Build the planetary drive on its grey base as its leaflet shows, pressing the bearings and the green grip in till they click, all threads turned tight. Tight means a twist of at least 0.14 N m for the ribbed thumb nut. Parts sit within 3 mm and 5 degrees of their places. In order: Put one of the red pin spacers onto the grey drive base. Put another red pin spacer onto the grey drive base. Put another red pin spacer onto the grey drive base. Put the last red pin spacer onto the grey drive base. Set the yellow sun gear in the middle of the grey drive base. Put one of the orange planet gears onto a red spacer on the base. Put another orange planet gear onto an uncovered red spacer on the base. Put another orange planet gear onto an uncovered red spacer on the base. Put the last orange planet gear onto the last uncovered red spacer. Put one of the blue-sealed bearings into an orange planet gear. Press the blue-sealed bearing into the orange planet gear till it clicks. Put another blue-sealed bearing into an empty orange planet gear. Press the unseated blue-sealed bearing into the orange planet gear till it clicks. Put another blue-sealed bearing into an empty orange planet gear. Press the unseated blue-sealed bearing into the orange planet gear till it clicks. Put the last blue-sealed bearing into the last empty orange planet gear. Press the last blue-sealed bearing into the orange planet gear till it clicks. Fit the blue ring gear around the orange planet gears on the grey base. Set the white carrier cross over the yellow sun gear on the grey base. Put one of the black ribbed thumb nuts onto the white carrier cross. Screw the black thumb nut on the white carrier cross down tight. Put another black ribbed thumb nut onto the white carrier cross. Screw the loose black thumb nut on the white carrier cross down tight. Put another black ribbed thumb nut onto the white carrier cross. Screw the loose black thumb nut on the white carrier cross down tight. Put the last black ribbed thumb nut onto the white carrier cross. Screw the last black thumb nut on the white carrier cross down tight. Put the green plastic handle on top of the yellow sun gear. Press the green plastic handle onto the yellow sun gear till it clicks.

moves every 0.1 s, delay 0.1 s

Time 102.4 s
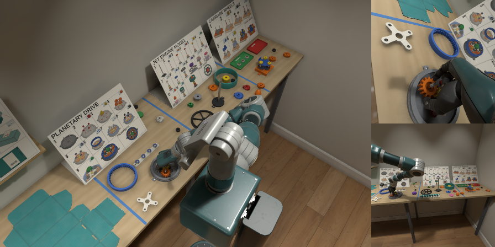C552 R475828437500600498401500490024t515521624i515574625m506545565r490542558l478541552e572748463

Rt501498500i500502500
Rt500497500i500502500
Rt500495500i500505500m500500501r500500501l501500501
Rt500495500m500499505r500499504l500500503
Rm500499507l500500504
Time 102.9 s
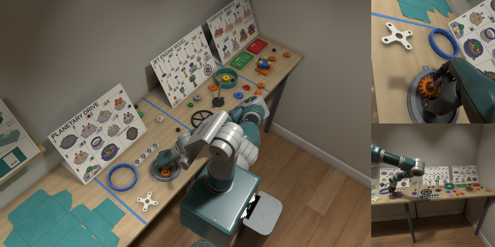C552 R475828437500600498401500490030t515516624i515578625m506545566r490542558l478541552e572748463

Rt500498500m500499506
R500498499m500500504r500500502l501498504
R500493499r500500502
R500486498m500500502r500500502l501499503
R500477498r500500502
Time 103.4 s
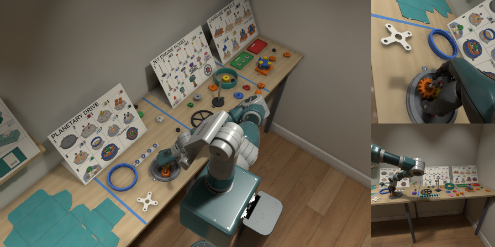C552 R475826437500600498401500490033t515513624i515580625m506544573r490541563l479539558e572748464

R500471498t500497500i501503500r500500502l500500501
R500472499501500500500i501504500
R501477499t500497500i500503500r500500501
R501483498501500500500r500499501
R500489498
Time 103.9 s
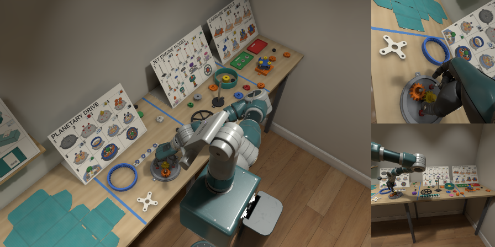C552 R475813437500600499401500490038t515511624i515583625m506543574r490541565l478539559e574741465

R500494498
hold
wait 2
B500499500
B499497500
B498493500
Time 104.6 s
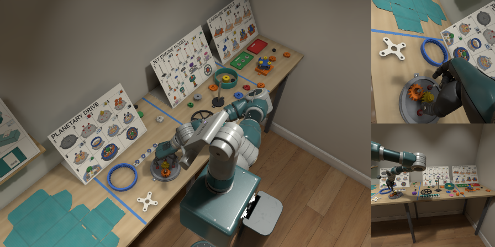C552 R475811437500600500401500490038t515510624i515583625m506543574r490540566l478539559e574740466

B497490500
B496486500
B495483500
B493479500
B493477500
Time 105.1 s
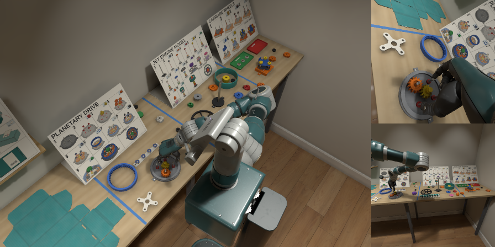C552 R480811441500600500401500490038t515510624i515583625m506543574r490540566l478539559e579740470

B492474499
B491471499
B490467500
B490465500
B489463500
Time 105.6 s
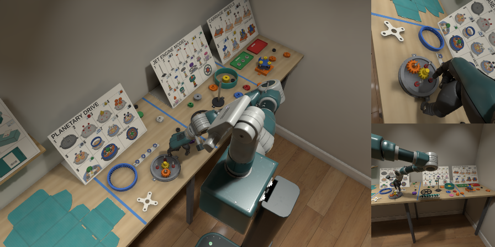C552 R492811451500600500400500490038t515510624i515583625m506543574r490540566l478539559e591740479

B488460499
B487458500
B486456499
B486454500
B486452499
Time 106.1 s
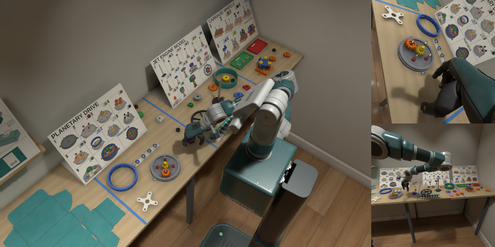C552 R509811465500600500400500490038t515510624i515583625m506543574r490540566l478539559e608740494

B486451500
B485450499
B484449500
B484448499
B484447500
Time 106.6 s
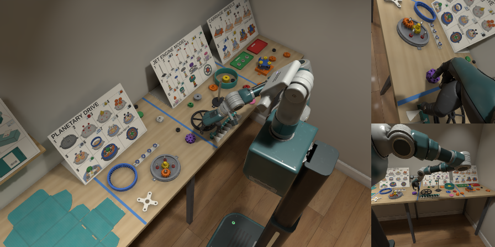C552 R529811482500600500400500490038t515510624i515583625m506543574r490540566l478539559e630740512

B484447499
B484447500
B484447499
B484447500
B484448500
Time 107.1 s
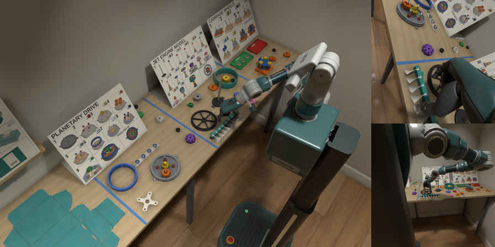C552 R554811503500600500400500491038t515510624i515583625m506543574r490540566l478539559e653740531

B484449500
B485450499
B485451499
B486452499
B486454500
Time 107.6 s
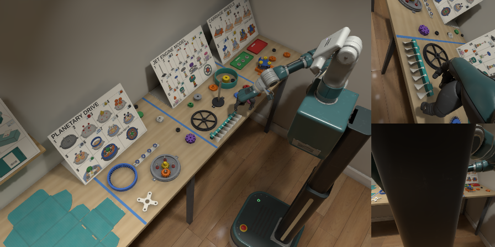C552 R576811521500600500400500491038t515510624i515583625m506543574r490540566l478539559e675740549

B487456500
B487458500
B488460499
B489463499
B489465500
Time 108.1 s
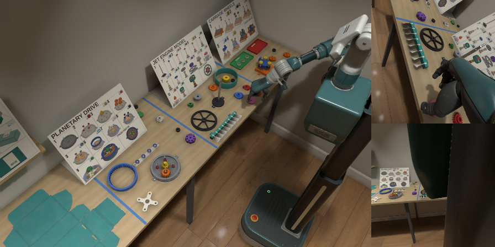C552 R595811537500600500400500491038t515510624i515583625m506543574r490540566l478539559e694740565

B490468500
B491471500
B492474499
B493477500
B494480500
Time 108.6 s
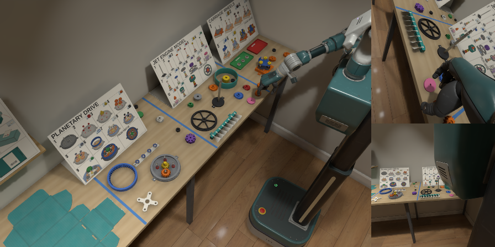C552 R609811548500600500400500491038t515510624i515583625m506543574r490540566l478539559e708740576

B495483500
B496486500
B497490500
B498494500
B499497500
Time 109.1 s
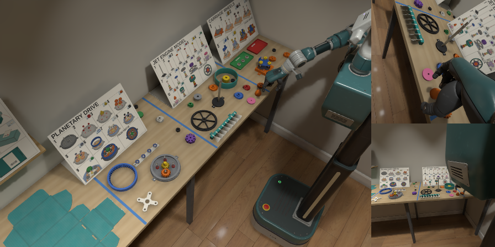C552 R616811554500600500400500491038t515510624i515583625m506543574r490540566l478539559e715740581

hold
hold
hold
hold
R504499505
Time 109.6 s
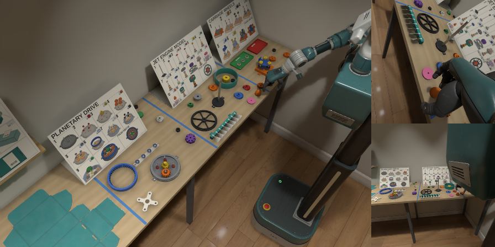C552 R616811554500600500400500491038t515510624i515583625m506543574r490540566l478539559e716740582

R507499513500502500500
R512500525500506500500
R518500535500511500500
R523500545500519500500
R526500550500526500500
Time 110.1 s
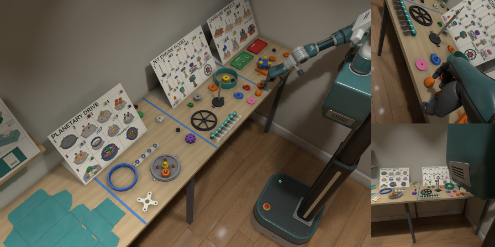C552 R621811565500600500400500500038t515510624i515583625m506543574r490540566l478539559e721733582

R526500553501530500500
R526500553501531500500
R526500553500531499500
R526499553500531499500
R526499553501531500500
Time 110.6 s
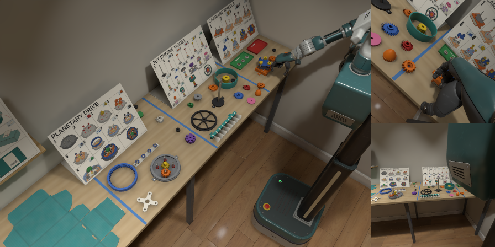C552 R636811594500600499414500551038t515510624i515583625m506543574r490540566l478539559e728719579

R526499553501531500500
R526500553501531499500
R526499553501531499500
R526500553500531500500
R526502553500530500500
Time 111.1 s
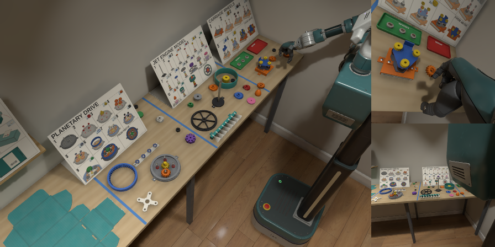C552 R650811623500600500456500590038t515510624i515583625m506543574r490540566l478539559e728718579

R526505552501529499500
R524510549501526499500
R519520540501518500500
R514527528501510500500
R508525514
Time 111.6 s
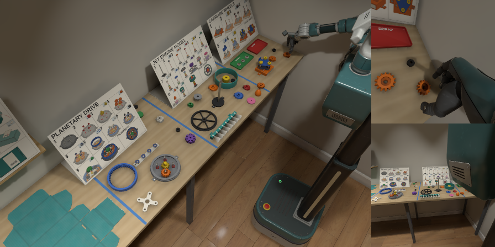C552 R663816650499600499503501600038t515510624i515583625m506543574r490540566l478539559e723729581

R502518503
R500509498501500499500e493507502
R500503497
R500499499
hold
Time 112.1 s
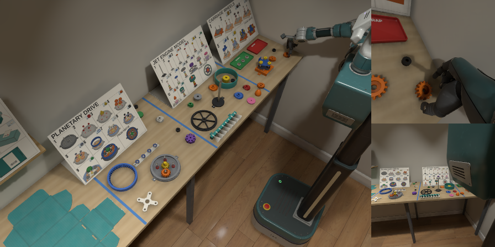C552 R665824654500600500506500600038t515510624i515583625m506543574r490540566l478539559e719735582

hold
hold
R499499497
R499498497
hold
hold
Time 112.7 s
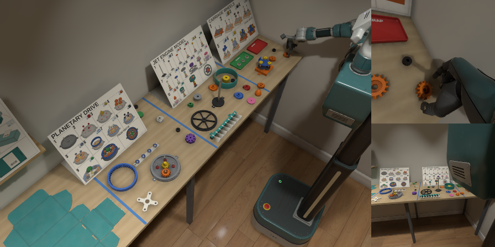C552 R665824654500600500506500600038t515510624i515583625m506543574r490540566l478539559e719735582

hold
R501503499500497500500
R502508499500495500500
R502513499500495500500
R502515499500496500500
R501512498
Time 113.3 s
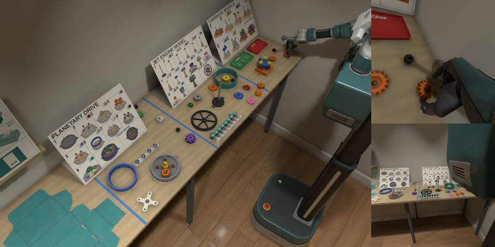C552 R665827654500600500502500600038t515510624i515583625m506543574r490540566l478539559e719736582

R500507498
R500503498
hold
R500499498
Rt500503500i500497500
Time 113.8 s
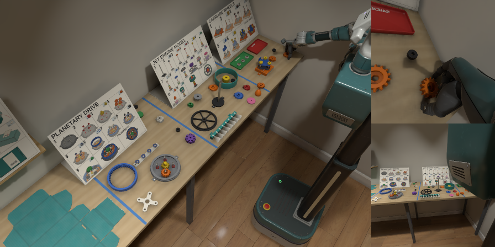C552 R666832654500600500499500600038t515510624i515583625m506543574r490540566l478539559e718738581

Rt500509500i500491500
Rt500512500i500488500
Rt500502500i500498500
Rt500505499i501495499m500500499r500501499l501500499
Rt501510498i502490498m500500497r500500497l501500497
Rt501514498i502487498
